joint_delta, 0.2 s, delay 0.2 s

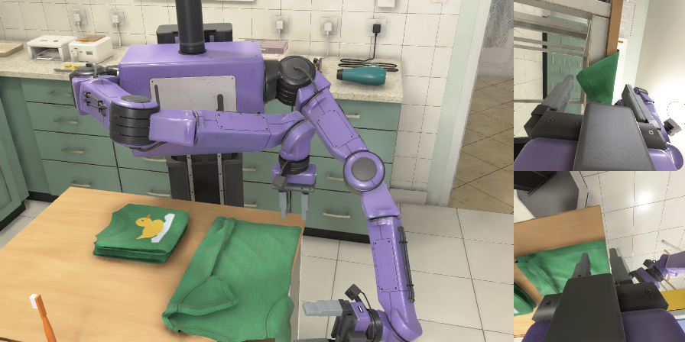R joints 95 -23 79 83 -57 -91 -30, 270 225 859, 1 3 -100, 30 95 3, 38. L joints 54 34 74 34 62 -114 -8, 532 212 757, 10 -98 16, -2 16 99, 92. Torso joints 700. Base. Camera 1202 82 1504, -87 5 -49, 7 100 -2

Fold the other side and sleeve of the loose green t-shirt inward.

R448495484483450508495497 L489477508521511526469500 B500500500
